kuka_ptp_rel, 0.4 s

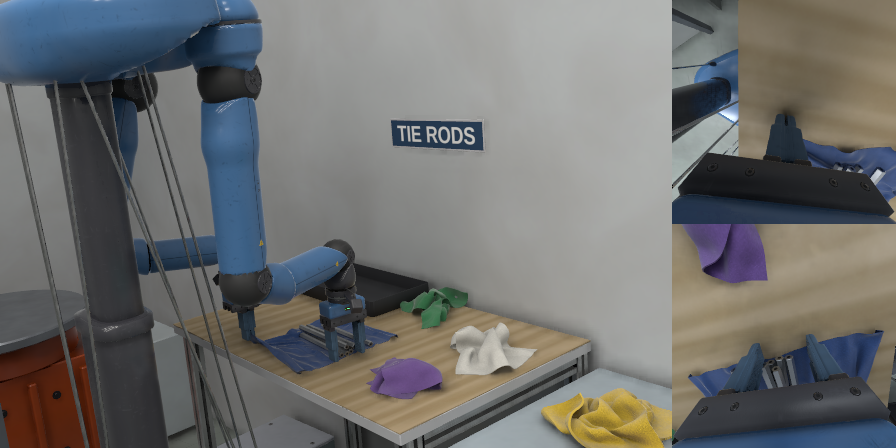R joints -20 -9 99 0 -89 -64, 357 -114 881, 1 0 -100, -100 10 -1, 60. L joints -14 -25 111 0 -86 -77, 268 168 881, 0 0 -100, 100 -2 0, 2. Torso joints 845. Base. Camera -632 -1452 1544, 58 78 -22, 79 -61 -9

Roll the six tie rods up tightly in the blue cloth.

R: PTP_REL {A1 -1.88, A2 1.65, A3 2.87, A4 -0.02, A5 -4.55, A6 1.86}
L: PTP_REL {A1 0.13, A2 0.03, A3 -0.04, A4 0.02, A5 0.00, A6 -0.13}
L: GRIP(3.7)
